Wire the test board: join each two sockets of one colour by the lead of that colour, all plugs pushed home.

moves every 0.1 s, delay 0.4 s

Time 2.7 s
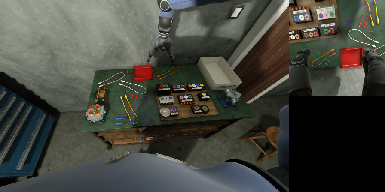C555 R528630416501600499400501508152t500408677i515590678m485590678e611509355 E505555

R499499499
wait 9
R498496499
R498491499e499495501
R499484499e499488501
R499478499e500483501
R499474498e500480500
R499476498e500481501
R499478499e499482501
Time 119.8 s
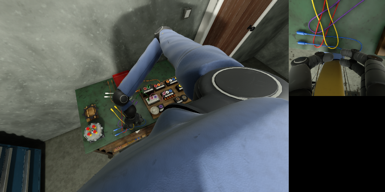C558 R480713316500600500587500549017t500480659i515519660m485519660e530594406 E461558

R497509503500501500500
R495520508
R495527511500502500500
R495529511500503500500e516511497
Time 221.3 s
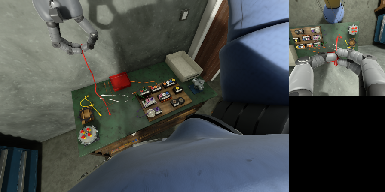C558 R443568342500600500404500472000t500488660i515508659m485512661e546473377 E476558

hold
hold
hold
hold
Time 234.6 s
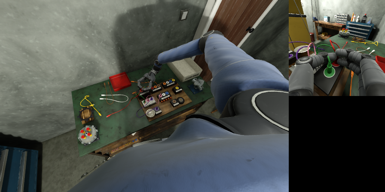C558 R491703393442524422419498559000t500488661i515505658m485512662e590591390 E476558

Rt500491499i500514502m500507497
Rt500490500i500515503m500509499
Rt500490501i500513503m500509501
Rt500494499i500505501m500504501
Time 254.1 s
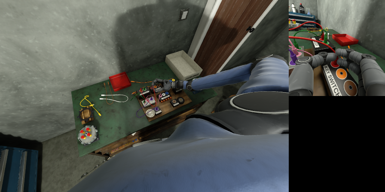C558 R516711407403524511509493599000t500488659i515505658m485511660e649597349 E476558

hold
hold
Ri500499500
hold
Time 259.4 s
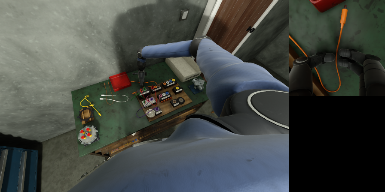C558 R492732433500600500503500600007t500484658i515514659m485513659e580598389 E476558

Ri500496501m500496501
Rt500504501i500496501m500496501
Ri500496500m500495500
Rt500500499i500499500m500499500
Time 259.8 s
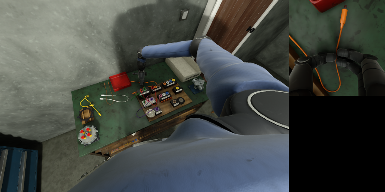C558 R492732433500600500503500600000t500487658i515509660m485509659e580598389 E476558

Rt500504497i500496497m500496497
Rt500509494i500492495m500492495
Rt500513492i500490494m500490494
Rt500512493
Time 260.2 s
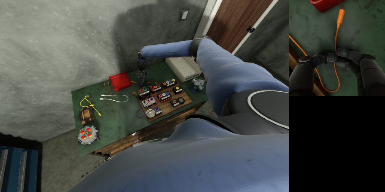C558 R492732433500600500503500600000t500490659i515506661m485506661e580597389 E476558

hold
hold
hold
R500498498
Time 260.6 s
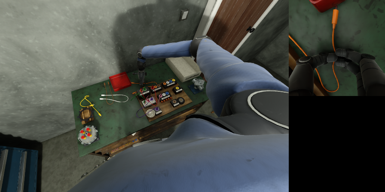C558 R492732433500600500503500600000t500490658i515505659m485505659e580598389 E476558

R500495498
R500492498
R500489498
R500487499
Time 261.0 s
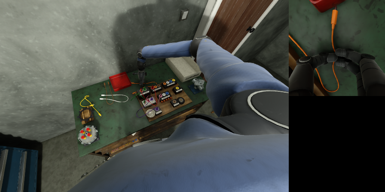C558 R492732433500600500503500600000t500491658i515505659m485505659e580598389 E476558

R500487499
R499492499
hold
hold
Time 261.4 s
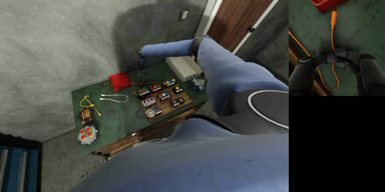C558 R493730433500600500503500600000t500491658i515505660m485505660e581596389 E476558

R500498499
hold
hold
hold
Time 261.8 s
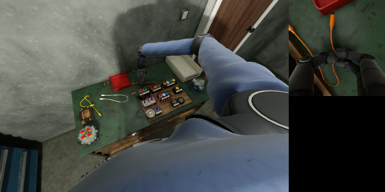C558 R492727433500600500503500600000t500491658i515505660m485505660e582595389 E476558

R507499506
R515499515
R523500523e504496500
R528501528e504496500
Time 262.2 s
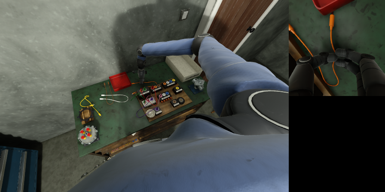C558 R493727433500600500503500600000t500491658i515505660m485505660e582595389 E476558

R528502528e503498500
R524503523
R517504517
R510506510
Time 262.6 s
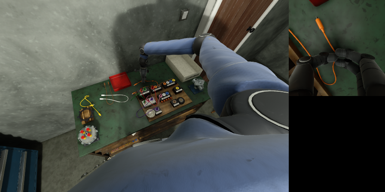C558 R499727439500600500503500600000t500491658i515505660m485505660e584594389 E476558

R505504504
R501500500
hold
hold
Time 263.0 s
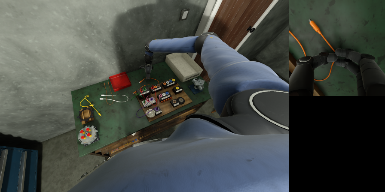C558 R509729450500600499503501600000t500491658i515505660m485505660e585593389 E476558

Ri500491495m500491495
Rt500506495i500496497m500496497
Rt500496498i500506499m500506499
Rt500490500i500513500m500513500
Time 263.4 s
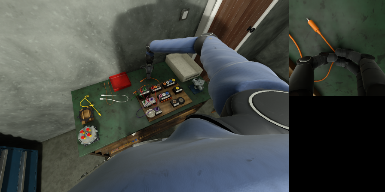C558 R511731452500600500503500600000t500491658i515505660m485505660e585594389 E476558

Rt500489501i500515501m500514501
Ri500510502
Ri500504501m500504501
hold
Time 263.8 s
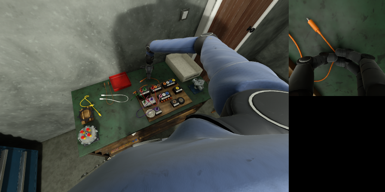C558 R510731452500600500503500600000t500491657i515505659m485505659e585594389 E476558

Rt500497500i500503500m500503500
R499495498
R499491498
R500485499
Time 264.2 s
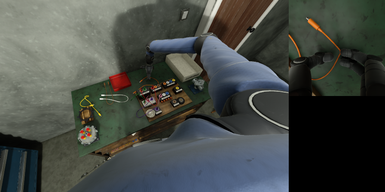C558 R510731452500600500503500600016t500480658i515518660m485519660e585594389 E476558

R500482499
R500487499
hold
hold
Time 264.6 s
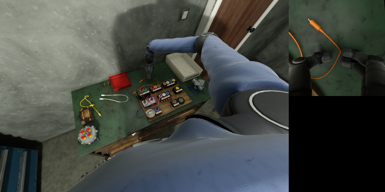C558 R510728451500600500503500600021t500477658i515521660m485521660e585593389 E476558

R499498499
R499495498500499500500
R499484498500496500500
R498470497500492500500e503483504
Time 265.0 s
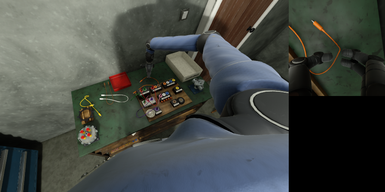C558 R510724452500600500503500600022t500477658i515521660m485522660e587591389 E476558

R496457496500481500500e504473506
R496449496500470499500
R496447496500463499500
R496451496499460500500
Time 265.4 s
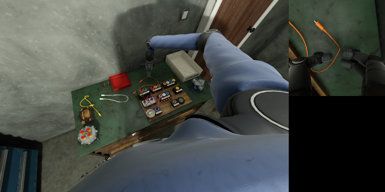C558 R510720451500600500499500600022t500477658i515521660m485522660e588589389 E476558

R496453497499459500500e501469505
R496454497500458499500
R496458497500458499500
R496459496499457499500
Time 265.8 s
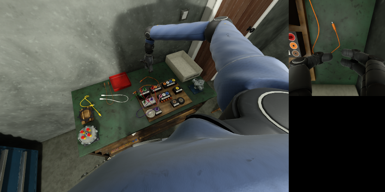C558 R509699450500600501454499589022t500477658i515521660m485522660e592576391 E476558

R494460495499458499500e496473502
R493461495500458500500e497473503
R490462493500457500500e496474502
R487466489500456499500e491476503
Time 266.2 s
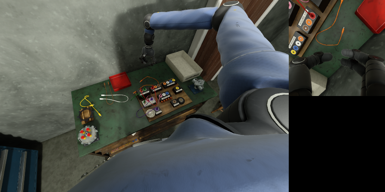C558 R508682450500600501413499549022t500477658i515521660m485522660e595562392 E476558

R479477485500457499500e482465504
R474493482500457499500e474462505
R478510484500457499500e476482505
R482524488500458500500e481508506
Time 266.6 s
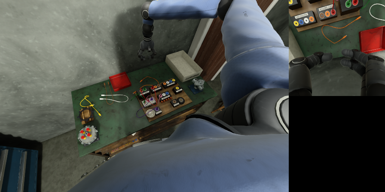C558 R505666448499600501401499486022t500477658i515521660m485522660e595550393 E476558

R489537490499458500500
R493538494500458500500
R495540494501457500500
R495540495501458501500
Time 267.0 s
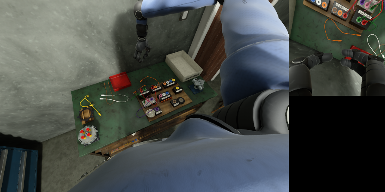C558 R495664441500600501438501421022t500477658i515521660m485522660e587536395 E476558

R495543495501459500500e480517504
R496546495501461500500e477517504
R496546496501465500500
R496544497501471501500e490535501
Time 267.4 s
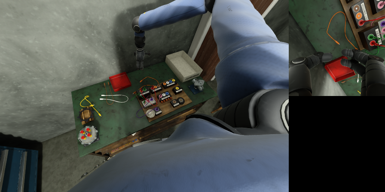C558 R492683438501600500498500400022t500477658i515521660m485522660e579544397 E476558

R498539496500482501500
R499528497500493500500
R498514497501498500500
hold
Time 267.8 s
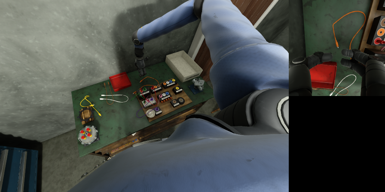C558 R490701437501600500548500412022t500477658i515521660m485522660e570550399 E476558

R500498498
hold
hold
hold
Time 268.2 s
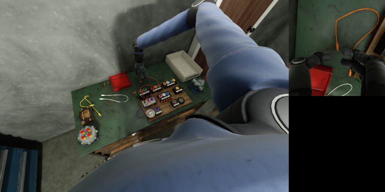C558 R489714436500600500563499422022t500477658i515521660m485522660e567560398 E476558

R505508504500494500500
R509518508500489500500e500520498
R511526508501488500500e502529497
R510529507501490500500
R506526505501494500500
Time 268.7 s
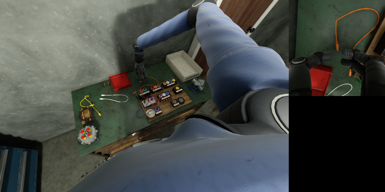C558 R489714436500600500562500422022t500477658i515521660m485522660e567560399 E476558

R501518501
R499513498
R499508498
R500502499
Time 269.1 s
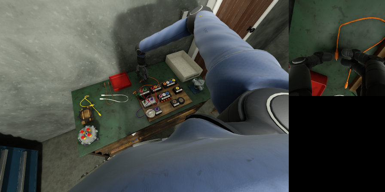C558 R493725440500600500575500433022t500477658i515521660m485522660e567569398 E476558

R500501499
Rm500500501
Ri500501501
Rt500499501
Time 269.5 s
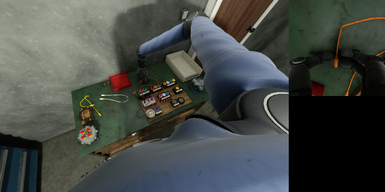C558 R494732441500600500576500435022t500477658i515521660m485522659e565574397 E476558

hold
Rt500504501i500497501m500497501
Rt500505501i500496501m500496501
hold
Rt500504500i500495500m500495500
Ri500495500m500495500
Rt500503500i500495500
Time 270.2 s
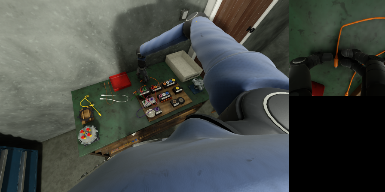C558 R494732441500600500576500435021t500478658i515521660m485521660e565574398 E476558

Ri500496501m500496501
Rt500503501i500496501m500496501
Rt500503501i500496501m500496501
Rt500499500i500495500m500501500
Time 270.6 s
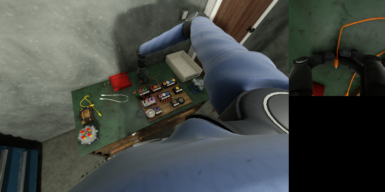C558 R494732441500600500576500435010t500483658i515515659m485516659e565574397 E476558

Ri500495500
Ri500495500
Ri500495500
Rm500501501
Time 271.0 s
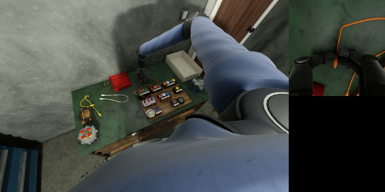C558 R494732441500600500576500435004t500485659i515511660m485512660e565574398 E476558

Rt500503499i500499499m500499500
Rt500507497i500496498m500495498
Rt500512494i500493495m500492496
Ri500492495m500491496
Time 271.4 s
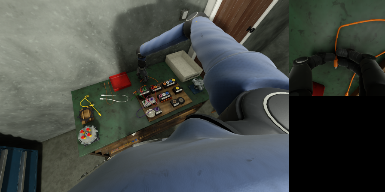C558 R494732441500600500576500434003t500484658i515506660m485513659e565574397 E476558

Rt500510495i500492496
hold
hold
R500498498m500491497
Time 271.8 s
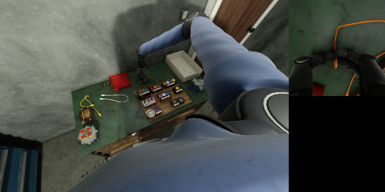C558 R494732441500600500576500434000t500487657i515505659m485512659e565574397 E476558

R500495498t500510495
R500492498t500509495m500492497
R500487498t500506497i500495498m500495498
R500476499500502501500t500505498i500496499
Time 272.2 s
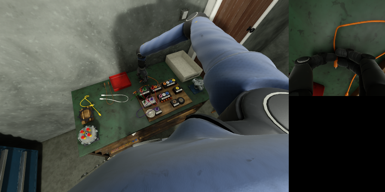C558 R494732441500600500576500435000t500488657i515505659m485512658e565574397 E476558

R499465499500505501500i500496498m500495498
R498453500500511502500
R497442501500518503500t500506497i500495497e522473499
R498436502499523504500t500507496i500494496m500493497e526472497
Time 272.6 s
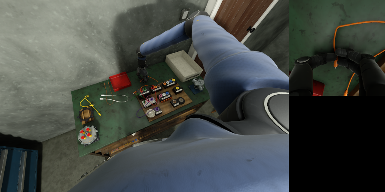C558 R494730441500600500576500435000t500487658i515505660m485512659e567572397 E476558

R497433503499526505500t500508495i500493495e529476495
R499432505499529506500t500509494i500492495m500491496e531478494
R500431507498531506500t500511494i500491495m500491495e529479493
R501431508497533507500t500512493i500490494m500490495
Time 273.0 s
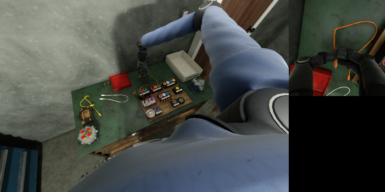C558 R494713441497600501567503425000t500487658i515505660m485512660e576561397 E476558

R502431509496534508500e527482491
R504432510495535508500e524482491
R506431512494537509500e526484489
R509433512493538509500e524488489
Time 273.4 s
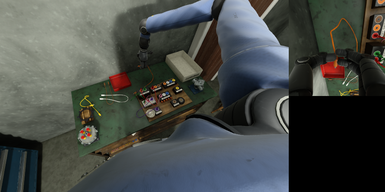C558 R493680444489599504524507403000t500487658i515505660m485512660e591549394 E476558

R511431514492538510500e525488488
R512433513491538511500e524489488
R515436512489539511500e522491488
R517435512488540511500m500490495e521491488
